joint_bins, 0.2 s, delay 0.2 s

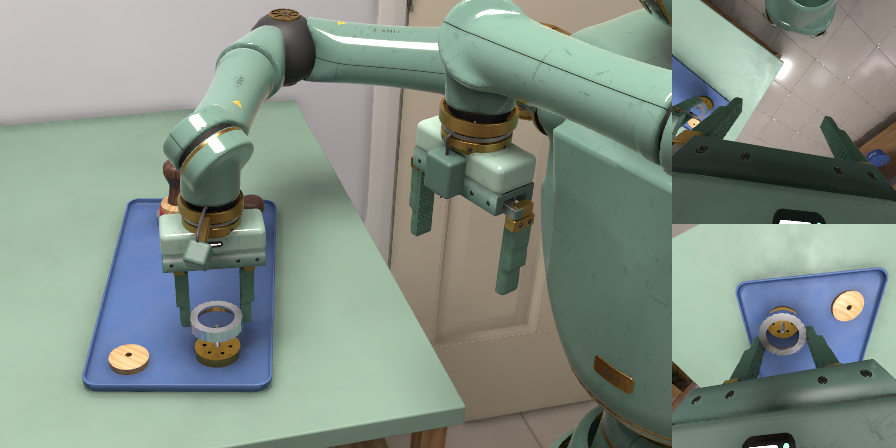R joints 104 50 -90 96 -125 110 -53, 543 -273 59, -1 0 -100, 89 -45 -1, 57. L joints 135 8 -93 95 -92 108 -129, 411 -28 229, 0 0 -100, 0 100 0, 110. Torso joints 232. Base. Camera 1018 554 775, -52 -67 -53, -80 60 3

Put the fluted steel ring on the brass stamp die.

126 127 128 127 127 126 129 109 128 128 128 128 128 128 128 255 128 128 128 128
